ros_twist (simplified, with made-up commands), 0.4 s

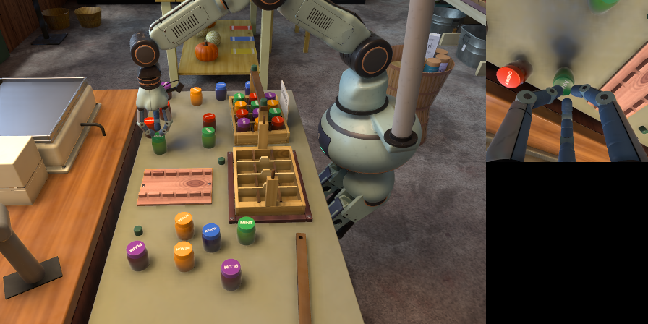R 600 116 85, 0 0 -100, -8 100 0, 15, tips 0 -16 146, 13 8 147, -13 8 147. Base. Camera 388 1062 715, -4 -78 -63, -100 4 1

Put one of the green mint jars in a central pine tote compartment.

twist: {linear: {x: 0.002, y: 0.001, z: -0.032}, angular: {x: 0.00, y: 0.00, z: -0.02}}
gripper: {position: 0.052}
thumb: {thumb_x: 0.000, thumb_y: -0.055, thumb_z: -0.001}
index: {index_x: 0.047, index_y: 0.027, index_z: 0.000}
middle: {middle_x: -0.049, middle_y: 0.027, middle_z: 0.001}
cmd_vel: {linear: {x: 0.000, y: 0.000}, angular: {z: 0.000}}
